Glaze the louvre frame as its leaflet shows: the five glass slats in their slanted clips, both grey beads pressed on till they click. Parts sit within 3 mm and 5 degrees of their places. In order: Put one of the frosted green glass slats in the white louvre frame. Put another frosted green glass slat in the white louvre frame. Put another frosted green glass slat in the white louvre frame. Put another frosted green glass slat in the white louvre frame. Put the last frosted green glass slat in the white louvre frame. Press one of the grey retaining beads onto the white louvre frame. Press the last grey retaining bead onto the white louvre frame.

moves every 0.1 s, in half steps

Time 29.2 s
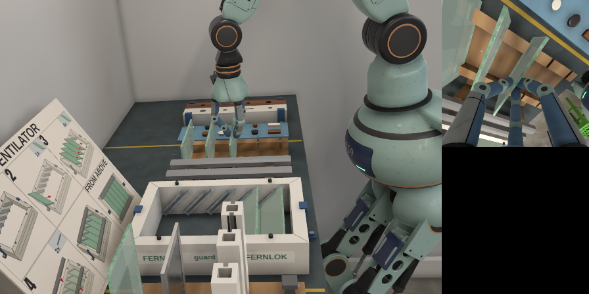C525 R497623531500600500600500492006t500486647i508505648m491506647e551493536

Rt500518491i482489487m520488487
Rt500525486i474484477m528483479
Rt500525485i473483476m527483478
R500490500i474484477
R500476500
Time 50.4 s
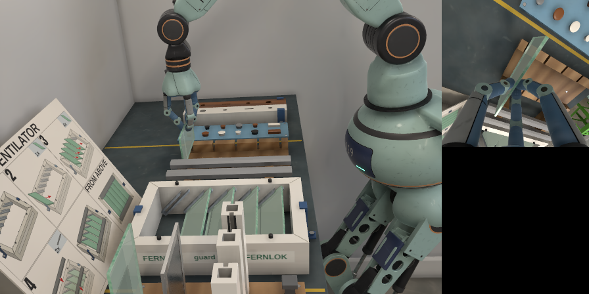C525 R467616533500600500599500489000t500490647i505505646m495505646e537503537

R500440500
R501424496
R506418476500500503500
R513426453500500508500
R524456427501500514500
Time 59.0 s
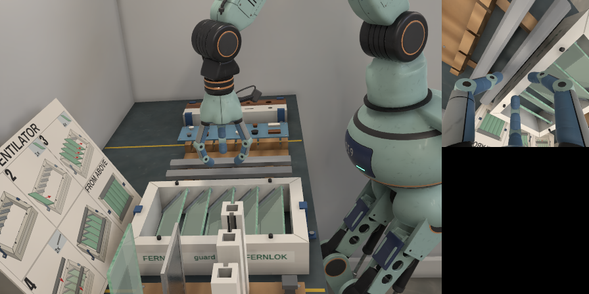C525 R491615482498600502501502400050t500467647i528517646m471516646e549498517

R505522515496518496500
R503524508497510497500
hold
hold
hold
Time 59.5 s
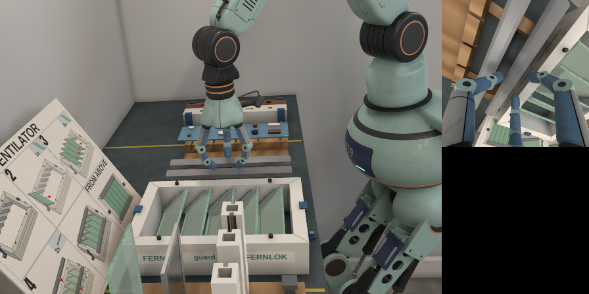C525 R492619484500600500491500400050t500467647i528517646m471516646e548499518

hold
R500516497
R500530497
R501534499
R501530499
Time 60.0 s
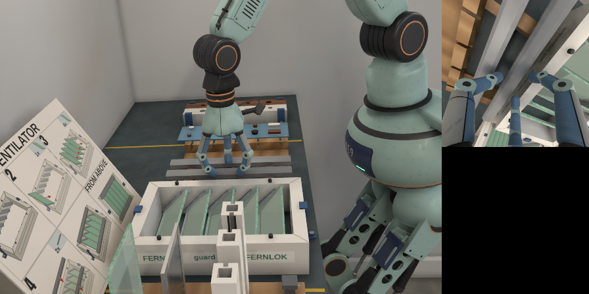C525 R492624484500600500491500400050t500467647i528517646m471516646e545501516

R501518499
hold
hold
Rt500505500i496497500m504498500
hold
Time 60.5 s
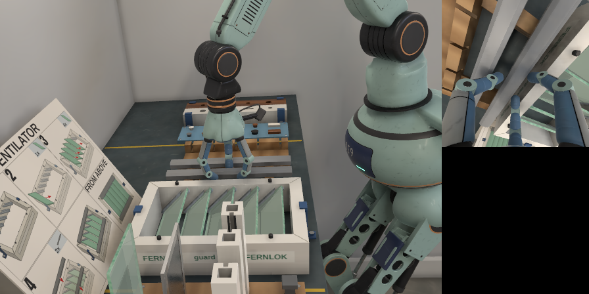C525 R493626484500600500491500400046t500469647i527515646m473516646e544502515

Rt500505500m504498500
Rt500505500i496498500m504498500
Rt500501500i496498500m504498500
Ri499500500m504497500
Ri501500500m504497500
Rm505497500
Rm505497500
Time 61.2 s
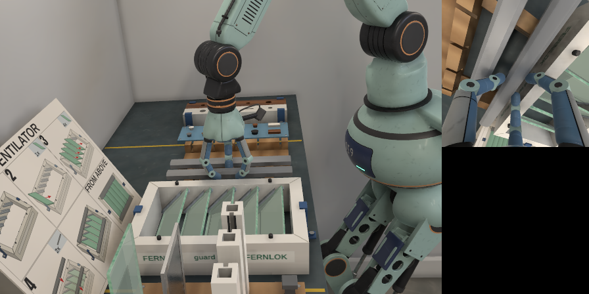C525 R492626484500600500491500400039t500471647i524514647m479513647e544502516

Rm506496499
Rt500506498i494497498m506496497
Rt500515494i483490492m516489491
Rt500524489i473485485m525484483
Rt500525488i475485485m527482481
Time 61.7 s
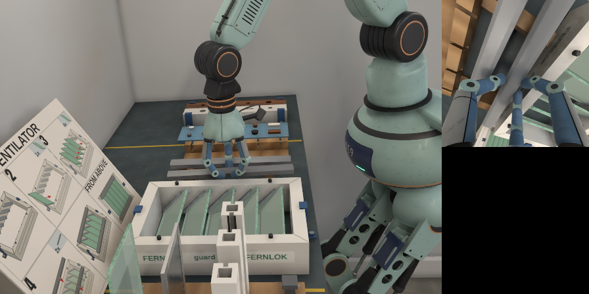C525 R493626484500600500491500400022t500473646i511511642m490512643e544502515

R500500500t500526488i484486490m521482485
Rt500527487i492486494m513481489
Rt500525488i495485494m510481489
Ri495484494m510480489
hold
R500496500i496484494m509479489
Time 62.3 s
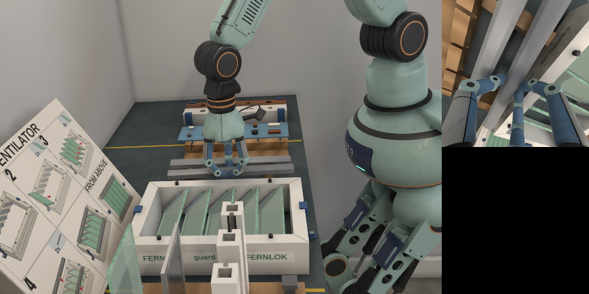C525 R493626484500600500491500400020t500473646i508511641m493511643e544502515

R500476497t500526487i497483494m508479489
R497456489503500500500i498483495m507478489
R486462462510506498500
R477482439514510497500t500527487i499484495m506478490
R479504437513510498500
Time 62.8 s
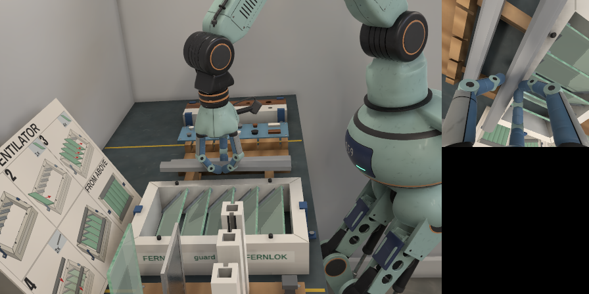C525 R489619474502600507487507401019t500472646i508510641m493510642e545503512

R485514457508506500500i501483496m505478491
R495510482
R498504496t500528486i502483496m503477491
hold
Ri502483496
Ri503482497m503478492
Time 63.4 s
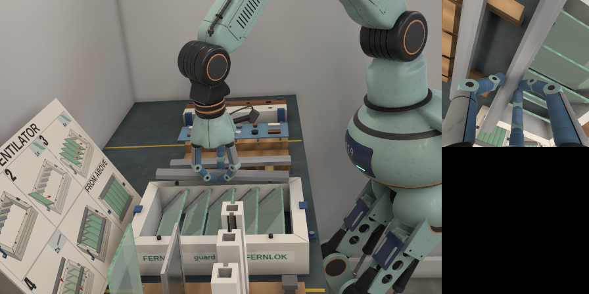C525 R488621471502600509485510402019t500472646i509509642m493510643e542507507

R500502500498502496500
R499502499497504492500
R499504499498502490500
R497502497498502493500
R499502499498502496500
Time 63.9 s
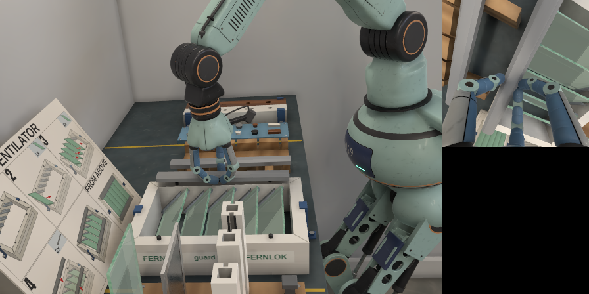C525 R488622470508599508483509402020t500471647i510508643m493509643e540509507

hold
hold
hold
R500500500500500497500
R500500500500502497500t500530485m502479492
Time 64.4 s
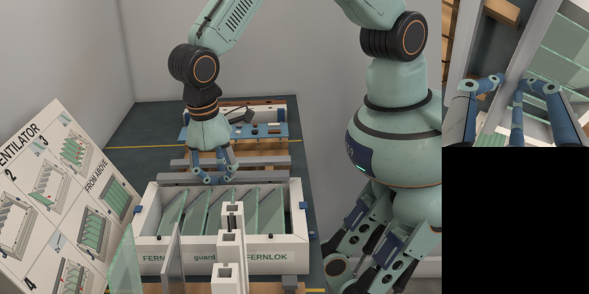C525 R488622470510599507483509402020t500471647i510508643m493509643e539510507

R500502500
R500504500
R500506500
R500506500
R500508500
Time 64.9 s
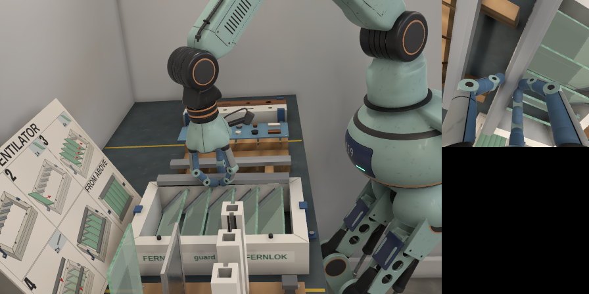C525 R488623470510599507482509402020t500471647i510508643m493509643e539511507

R500510500
hold
hold
R500512500
R500520500
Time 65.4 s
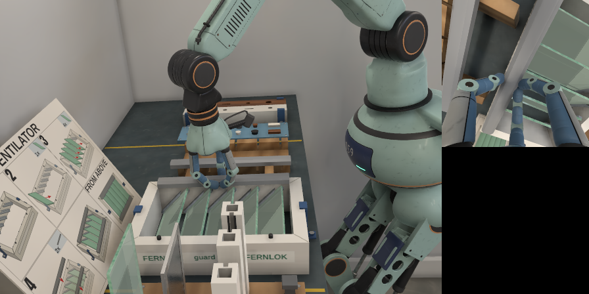C525 R488625470510599507482509402020t500471646i510508643m493509642e538511506

R501528501m501479494
R501532501t500527488i485489488m515486487
hold
R501526501500500497500
R500516500i487489491m511486490
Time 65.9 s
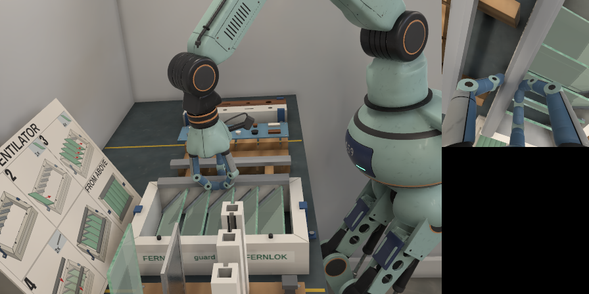C525 R488626470511599508482510402018t500472646i509509640m497510640e537512506

R501504499
R501496499
R501490499
R501490499
Rt500526489i486487489m512485489
hold
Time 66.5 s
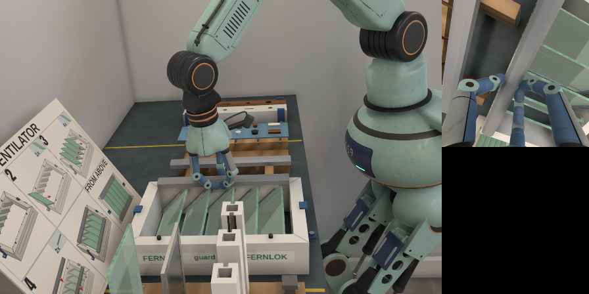C525 R488625470511599508482509402019t500472646i509510642m496511641e538512506

hold
R500494497t500520492i489490491m511490491
R500498497t500507498i496496498m504496498
Rt500499500i501501500m499500500
R500492497t500497499i503502500m497501500
R501474499t500496499i504502500m496502500
R502456504t500502500i500500499m500500499
